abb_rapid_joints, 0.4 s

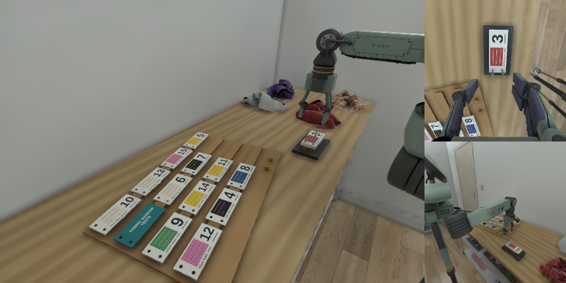R joints 103 112 -79 111 -66 92 95, 545 -299 160, 0 -1 -100, -100 -9 0, 68. Torso joints 618. Base. Camera 296 501 479, 59 -64 -49, -73 -68 0
MoveAbsJ [102.7,112.0,-78.8,110.6,-66.1,92.4,95.1], vmax, fine, tool0;
g_MoveTo 68.3;
Set_torso [618.2];
Set_base [0.0,0.0,0.0];

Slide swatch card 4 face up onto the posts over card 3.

MoveAbsJ [96.3,110.0,-75.3,122.1,-65.3,91.1,110.4], vmax, fine, tool0;
